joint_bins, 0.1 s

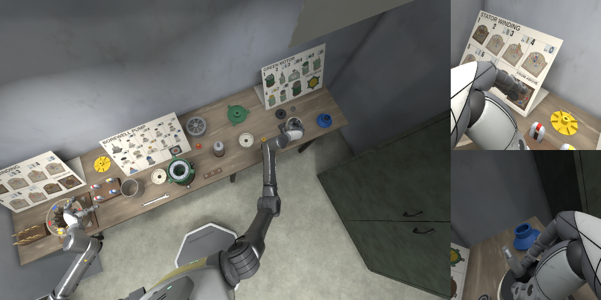R joints 15 36 18 64 -28 -58 136, 568 -836 128, 68 -45 -57, -56 -83 0, 11, tips 15 31 134, 17 68 136, 7 48 68, -11 46 61. L joints 10 67 -26 134 13 -72 127, 586 362 251, 54 -40 -74, -60 -80 -1, 104, tips 9 10 133, 26 -112 135, 6 -113 135, -11 -44 71. Torso joints 812. Base. Camera 233 -250 1436, 26 -10 -96, -40 -92 -1

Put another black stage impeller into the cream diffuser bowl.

124 126 130 140 130 122 124 49 128 124 128 128 133 127 128 127 131 128 127 131 138 123 117 126 131 128 117 255 128 128 128 128 128 128 128 128 128 128 128 128 128 128 128 128
